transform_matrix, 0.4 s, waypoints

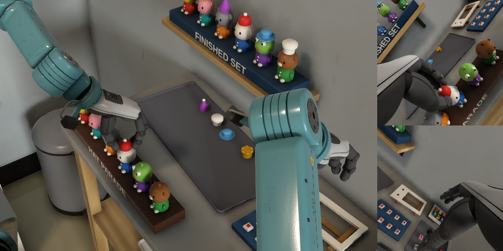R 570 -274 250, 0 0 -100, 100 0 0, 96, tips 15 -12 123, 21 106 124, 4 106 125. L 450 115 104, 0 0 -100, -97 26 0, 24, tips 15 -27 124, 23 -65 125, 6 -66 124. Base. Camera 120 -591 832, 43 61 -66, 82 -57 0
right matrix: 0.000 1.000 0.000 0.570 1.000 0.000 0.000 -0.274 0.000 0.000 -1.000 0.250; gripper: 0.096; thumb: 0.015 -0.012 0.123; index: 0.021 0.106 0.124; middle: 0.004 0.106 0.125
left matrix: -0.260 -0.966 -0.002 0.450 -0.966 0.260 0.003 0.115 -0.002 0.002 -1.000 0.104; gripper: 0.024; thumb: 0.015 -0.027 0.124; index: 0.023 -0.065 0.125; middle: 0.006 -0.066 0.124
base: 0.000 0.000 0.000

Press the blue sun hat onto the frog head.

left matrix: -0.260 -0.966 -0.001 0.450 -0.966 0.260 0.003 0.115 -0.002 0.002 -1.000 0.118; gripper: 0.039; thumb: 0.015 -0.019 0.124; index: 0.024 -0.073 0.125; middle: 0.006 -0.073 0.126
